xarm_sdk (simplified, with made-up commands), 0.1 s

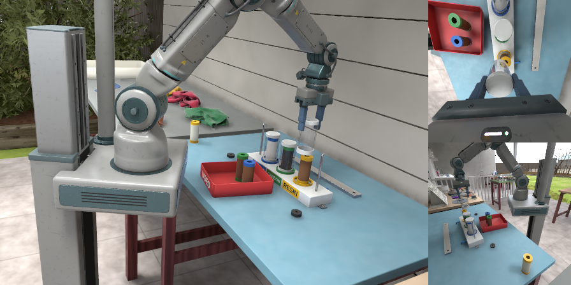R 549 182 241, -1 0 -100, 89 46 -1, 53. Base. Camera 240 -913 557, 1 94 -34, 100 1 7
arm.set_servo_cartesian([548.5, 181.8, 241.0, -179.7, -0.1, 117.2])
arm.set_gripper_position(410)
base.move(0.0, 0.0, 0.0)

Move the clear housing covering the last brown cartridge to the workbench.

arm.set_servo_cartesian([514.9, 144.1, 228.9, -179.6, -0.2, 117.2])
arm.set_gripper_position(364)
